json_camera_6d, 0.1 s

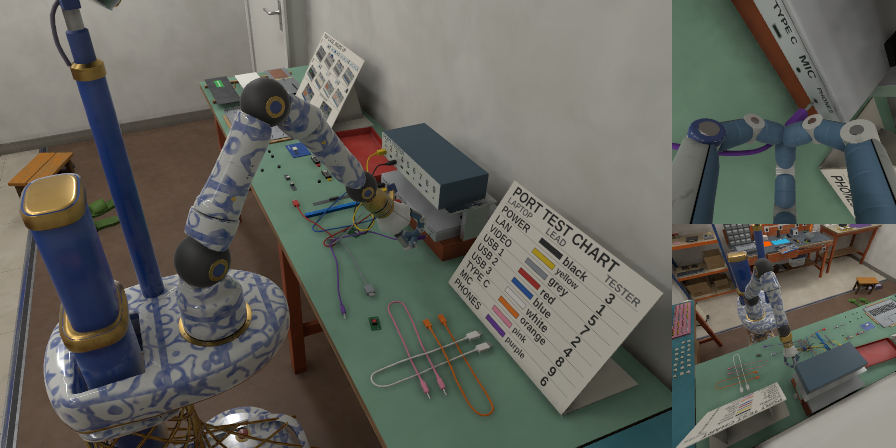R 207 37 1439, 59 50 64, 67 14 -73, 0, tips 0 -8 133, 5 4 131, -8 6 134. Base. Camera 1722, -3 -82 -57
{"arm": {"position": [0.207, 0.037, 1.439], "rotation": [0.454, -0.856, 0.248, 0.667, 0.142, -0.731], "gripper": 0.000, "thumb": [0.000, -0.008, 0.133], "index": [0.005, 0.004, 0.131], "middle": [-0.008, 0.006, 0.134]}, "base": [0.000, 0.000, 0.000]}

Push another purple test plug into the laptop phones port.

{"arm": {"position": [0.205, 0.036, 1.438], "rotation": [0.469, -0.851, 0.237, 0.657, 0.157, -0.738], "gripper": 0.006, "thumb": [0.000, 0.007, 0.121], "index": [-0.011, -0.006, 0.116], "middle": [0.011, -0.006, 0.116]}, "base": [0.000, 0.000, 0.000]}
